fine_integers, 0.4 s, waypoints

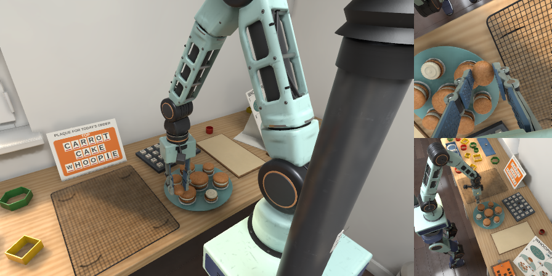R 382 58 104, 1 1 -100, 16 99 1, 38. Base. Camera -157 360 647, 69 -53 -50, -59 -80 3
38205,5836,10385,2511,31198,144,3791,0,0,0

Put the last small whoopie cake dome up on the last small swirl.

35708,-2547,9772,4777,30975,-56,3462,1,-13,0
